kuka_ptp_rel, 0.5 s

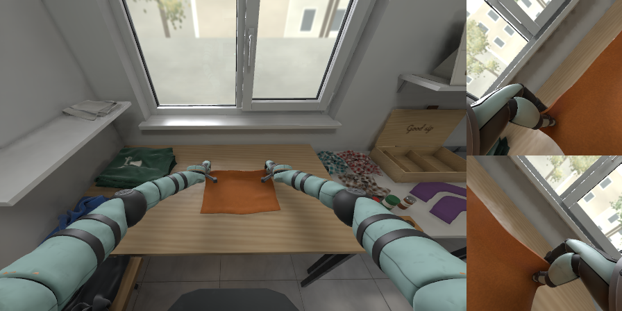R joints 59 26 -77 42 22 -24 80, 675 -183 906, 31 3 -95, 95 9 31, 0, tips 13 28 105, 19 41 105, 3 41 106. L joints 59 20 -74 41 20 -30 83, 672 134 906, 31 -2 -95, -95 7 -31, 0, tips 12 -29 106, 15 -40 105, 6 -39 106. Torso joints 393. Base. Head 0 40. Camera 87 0 1533, 75 0 -66, 0 -100 0

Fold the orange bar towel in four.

R: PTP_REL {A1 -5.73, A2 10.57, A3 6.46, A4 24.37, A5 -8.26, A6 -14.07, A7 10.19}
R: GRIP(0.0)
L: PTP_REL {A1 -5.27, A2 11.34, A3 3.15, A4 27.02, A5 -5.92, A6 -16.48, A7 11.42}
SET_torso({t1 -0.9})
